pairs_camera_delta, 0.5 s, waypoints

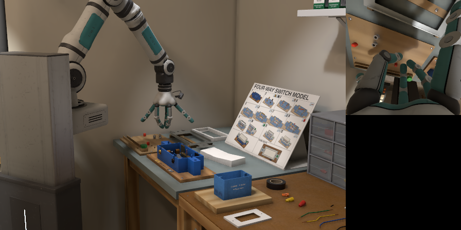R -34 43 1957, 1 98 19, -18 18 -97, 16, tips 0 -16 147, 113 -37 129, 9 13 146, -9 13 146, -110 -35 132. Base. Camera 521, -1 -98 -20

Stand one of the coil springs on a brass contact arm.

position x=-25 y=+4 z=+89 rotation rx=+0.8 ry=-15.3 rz=-3.0 grip=+1 thumb thumb_x=+0 thumb_y=+0 thumb_z=+1 index index_x=+0 index_y=+0 index_z=+0 middle middle_x=+0 middle_y=+0 middle_z=+0 ring ring_x=+0 ring_y=+0 ring_z=+0 little little_x=-4 little_y=-1 little_z=-4 | base forward=+0 left=+0 turn_left=+0.0
